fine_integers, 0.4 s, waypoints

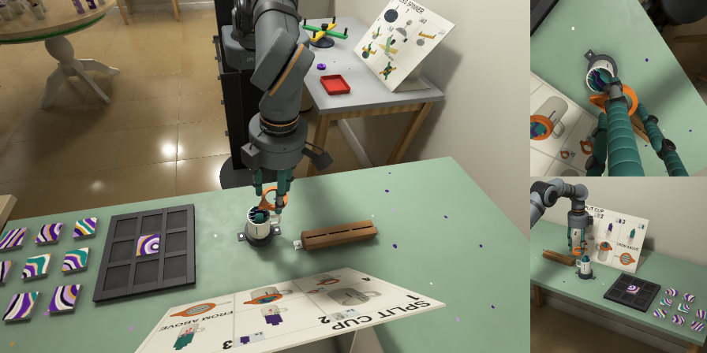R 685 -50 958, 0 0 -100, -100 0 0, 59. Camera 1018 -137 1427, -63 12 -76, 19 98 0
68504,-5041,95753,22255,-22151,-39,5868

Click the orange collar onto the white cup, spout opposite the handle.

69215,-8714,94955,16734,-26594,13,4759
